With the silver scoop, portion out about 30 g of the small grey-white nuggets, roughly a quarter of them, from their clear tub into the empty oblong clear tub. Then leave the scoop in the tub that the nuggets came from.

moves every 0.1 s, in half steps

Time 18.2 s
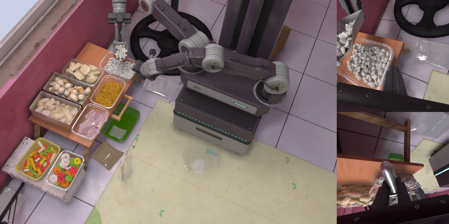C559 R454892587505563422599506511017e491827595 L477900550469583547586545477000e556821511

R495482462502490501500 L519478484
R492478448502488501500 L524462475
R493470429500484500500 L526450459501498498500
R491464415500480500500 L525452441499496497500
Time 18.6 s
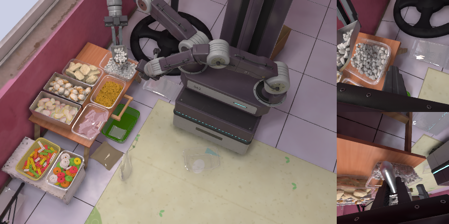C559 R452889579510564424598506518017e488819589 L481893546468583547586546478000e560810508

R493462405500480500500 L518468419497492497500
R496464398500480500500 L514484402497490497500
R499466397500480500500 L513498394498488495500
R501466396497480501500 L514506390498486495500
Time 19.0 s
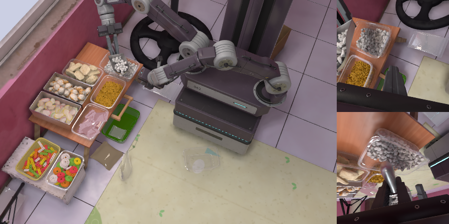C559 R451880556523565427594505535017e484808575 L485887526467584543589544484000e564803499

R504472394497480501500 L519510387496486494500
R508476394497480501500 L524510387495486496500
R511482393497482501500 L527508388497484497500
R515486392497482501500 L532508392498484495500
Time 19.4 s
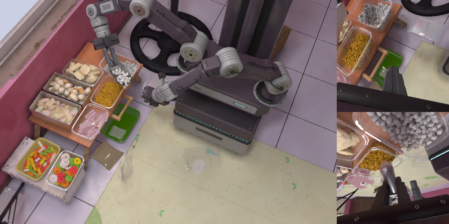C559 R453875533533565431588507548017e483801562 L490888502464585538591541493000e567801489

R519494394496482499500 L538508395498486495500
R521498395496484499500 L544508395498486495500
R526506397496484499500 L550508397498484495500
R533510397497484497500 L555508401498484493500
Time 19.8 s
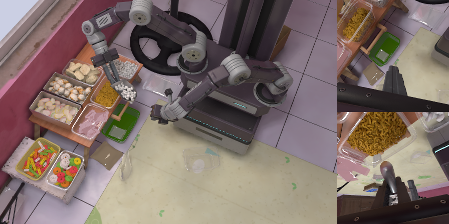C559 R458874511542563435580507559017e482799549 L500889480463587533592538503000e573799479

R538518401498484495500 L558508404498484493500
R543524405498486495500 L561508406500484494500
R549534411498486493500 L568508410500484494500
R552544419500486494500 L573506414500484496500
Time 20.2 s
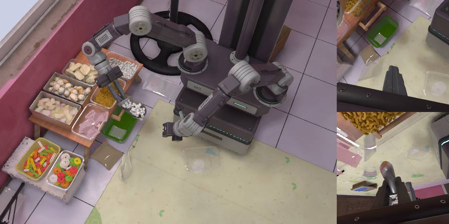C559 R467879491552561440573504568017e481800536 L513890460463588529593535514000e580797471

R553556428502488494500 L577506420500484496500
R555564435505488493500 L580506424502484494500
R554572443506488496500 L587508428502484494500
R552580447507488498500 L590506432502484494500
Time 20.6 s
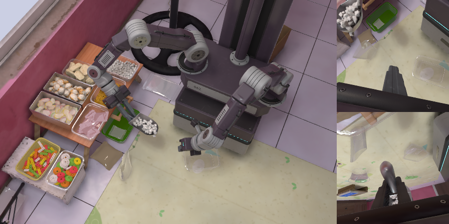C559 R479892477560561448566499575017e480807525 L531891444461589525591532526000e589795463

R554584454508486501500 L594506439502482494500
R555586461507484503500 L595508446502482494500
R561582468505482504500 L591506453504484495500
R566578472505480504500 L581504460504486495500
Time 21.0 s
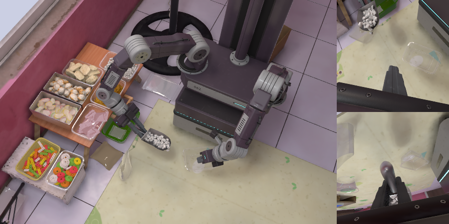C559 R492909468565564459556496582017e480816513 L550891433461589522588529538000e600792459

R571570478502478505500 L559504473501490496500
R571562482500474506500 L539504483501494496500
R568554485495470507500 L519504490
R563546487493468508500
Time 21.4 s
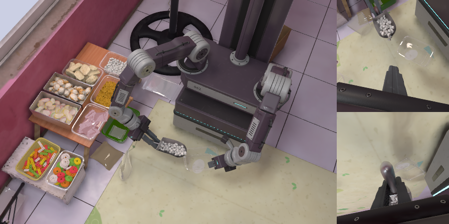C559 R507923464569567472539498592017e485824501 L560891429461590521586527543000e605792457

R557538490490468509500
R554532488490468509500
R550528491490470509500
R546526492488470508500
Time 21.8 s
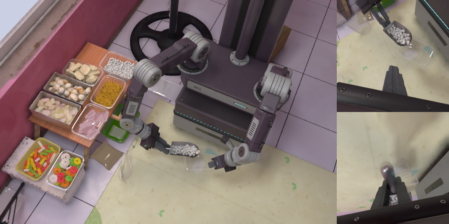C559 R519930462569571484516507598017e491827493 L560891429461590521586527543000e604792457

R539522493489474507500
R530518494492480503500
R520512497495486502500
R511508498497492501500
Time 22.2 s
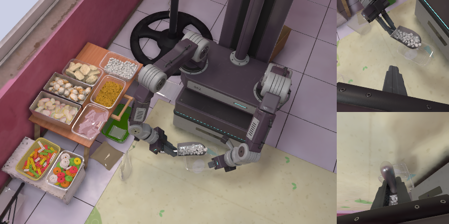C559 R526933462568572490501513599017e496828488 L560891429461590521586527543000e604792457

R505506498
R503504499500498500500
hold
hold
